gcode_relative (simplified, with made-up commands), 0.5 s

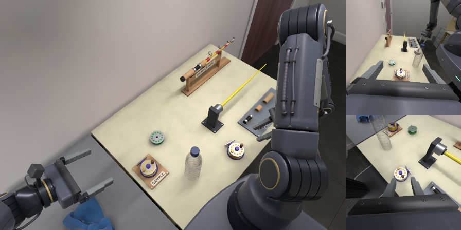R 200 -418 126, 45 50 -74, 75 -66 1, 40. L 456 86 276, -9 -93 -35, -100 8 2, 110. Base. Camera 122 108 882, 41 -40 -82, -73 -69 -2

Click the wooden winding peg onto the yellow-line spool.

T1 G91 G1 X-16.3 Y-18.2 Z25.8
